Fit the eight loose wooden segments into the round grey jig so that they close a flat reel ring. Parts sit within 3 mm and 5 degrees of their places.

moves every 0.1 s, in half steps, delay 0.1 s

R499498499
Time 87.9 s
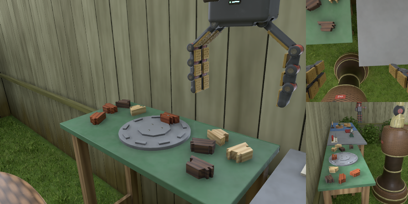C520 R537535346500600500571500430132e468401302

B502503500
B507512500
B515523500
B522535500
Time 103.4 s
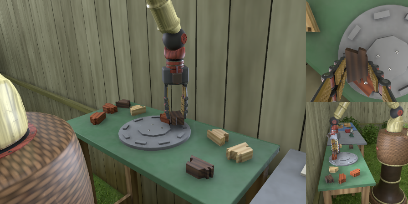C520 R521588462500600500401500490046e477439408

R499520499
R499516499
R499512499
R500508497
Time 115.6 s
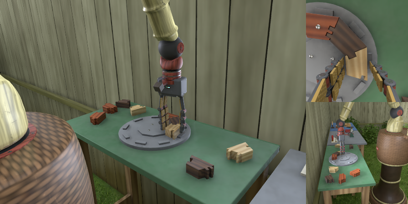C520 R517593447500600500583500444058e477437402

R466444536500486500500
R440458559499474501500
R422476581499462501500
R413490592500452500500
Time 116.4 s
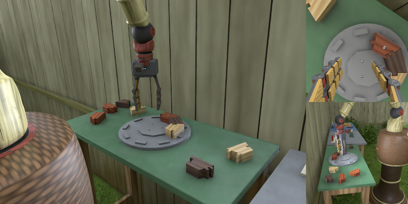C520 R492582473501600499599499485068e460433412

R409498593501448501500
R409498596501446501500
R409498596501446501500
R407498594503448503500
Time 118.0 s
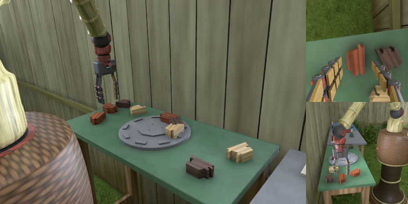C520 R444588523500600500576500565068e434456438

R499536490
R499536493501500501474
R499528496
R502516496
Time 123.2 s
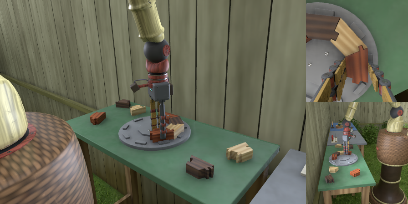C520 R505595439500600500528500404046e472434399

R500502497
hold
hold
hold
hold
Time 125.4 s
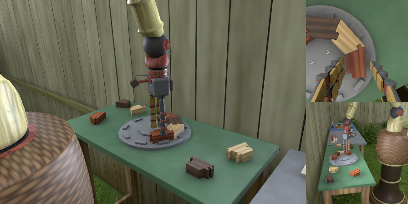C520 R505589438500600500526500403062e471431397

R545458419500558500500
R556478395499578501500
R563490384499586501500
R563500379500588500500
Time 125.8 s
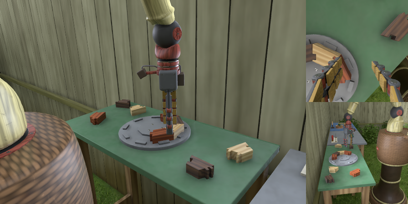C520 R514581421500600500483500401068e472424386

R563504381499586499500
R555514394499576499500
R546524413497560500500
R527530443497534500500
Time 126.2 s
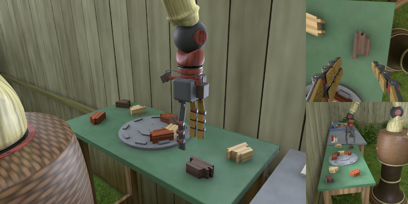C520 R525583401500600501437501422068e480423373

R513526472
R503514492499502499500
hold
R497498500
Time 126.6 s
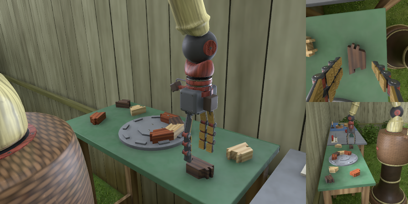C520 R530588393499600500425500433068e486427371

hold
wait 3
R497496500
hold
hold
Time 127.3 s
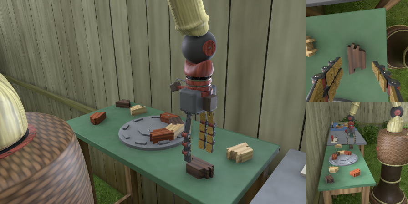C520 R530588393500600500426500433068e485427371

R497498500
hold
R499504499
R500516497
R500532497
R500542497
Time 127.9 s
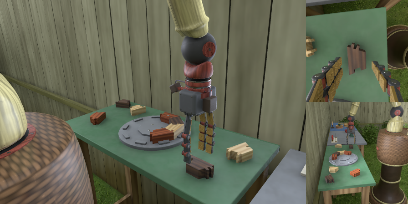C520 R529590393500600500426500433068e486428372

R499538499500500500474
R499524499
R499510499500500497500
hold
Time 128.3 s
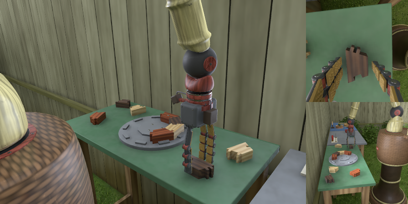C520 R530598393499600500426499433068e491434374

R496498498
hold
R497498500500500500488
hold
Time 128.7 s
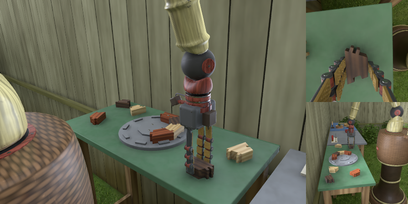C520 R530598393500600500426500433046e491434374

hold
hold
R499496499500500500490
hold
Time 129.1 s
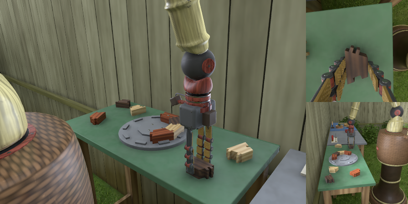C520 R530598393500600500426500433046e491434374

hold
hold
R499486499
R497470500
R497444503500496500500
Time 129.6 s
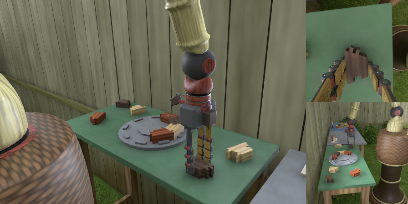C520 R530598393500600500426500433046e490433373

R494428505500486500500
R488430516500460500500
R476446524499436501500
R472464531499420501500
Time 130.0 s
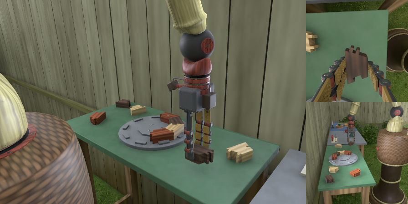C520 R529586394501600500434500424046e483425371

R471478534501416501500
R470488535501416501500
R471490534501416501500
R469494534500414500500
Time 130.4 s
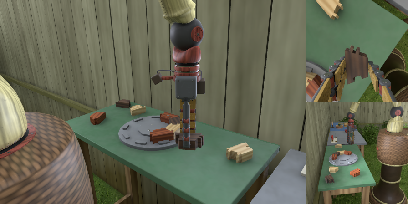C520 R524581400500600500479500402046e478421373

R469496534500416500500
R467498535501416501500
R469496534501416501500
R469496534501414501500
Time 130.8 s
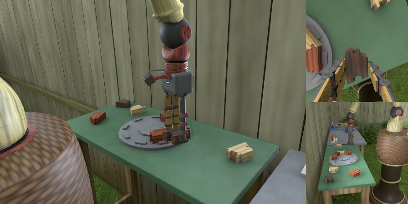C520 R517580408500600499538499408046e474421378

R469496534500416500500
R469498534501416501500
R470498532503416500500
R471496534503416500500
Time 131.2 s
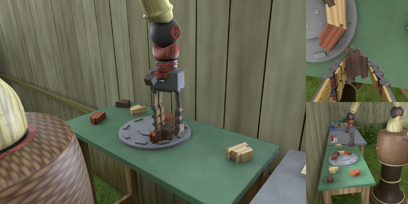C520 R511580415500600499584499446046e470421382

R470496535500416500500
R469496534500414500500
R470498532501414501500
R470498532501416501500
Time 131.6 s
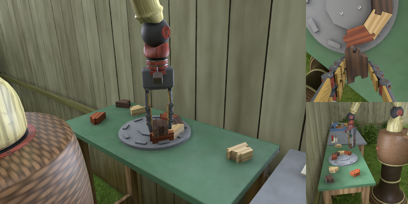C520 R505580423500600499600500503046e467421386

R471498534501416501500
R471500534501416501500
R470502535501416501500
R464506538500424500500
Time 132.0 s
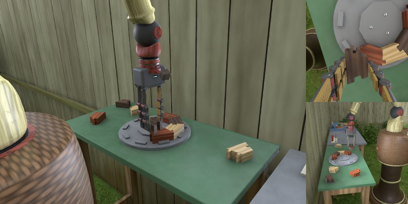C520 R498581431500600500576500565046e464422390

R461512540501438499500
R472516531503464500500
R484518518501486501500
R496510504
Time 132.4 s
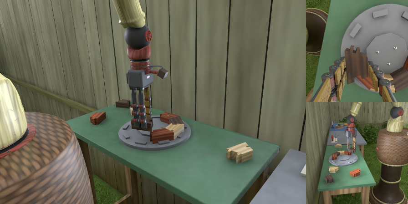C520 R491584439501600499541500591046e461424395

R499502499
hold
hold
hold
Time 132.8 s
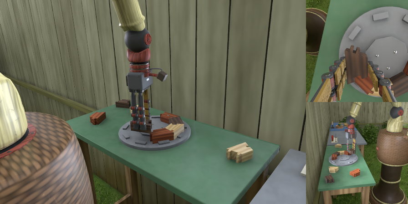C520 R490586440500600500540500592046e461426397

hold
R502496496
hold
hold
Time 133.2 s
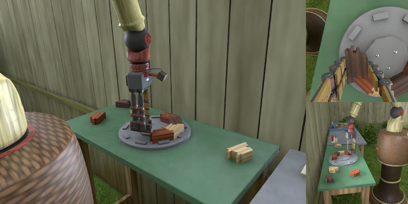C520 R490585440500600500540500591046e461426397

hold
R500500497
R502504496
R502506496500502500500
R502506496
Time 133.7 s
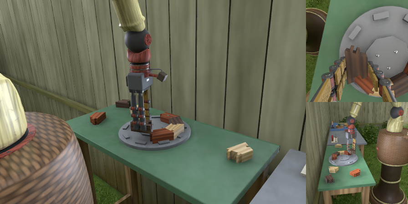C520 R491586440500600500540500591046e462426397

R500508497
R500512497
R500516497
R502518496
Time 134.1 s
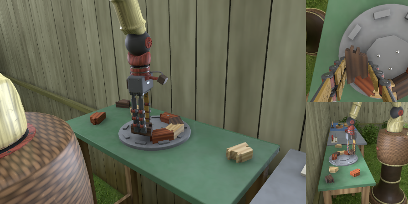C520 R491588440500600499541501591046e462428398

R503518497
R502516496
R500512497
R500508497
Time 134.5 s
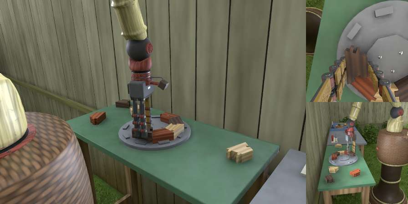C520 R491592440500600499541501591046e464431400

R500506497
R500506497
hold
hold
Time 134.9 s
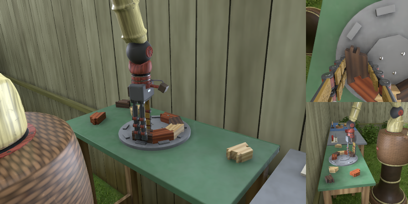C520 R491595440500600500541500591046e465432401

hold
R500498497500500500512
hold
hold
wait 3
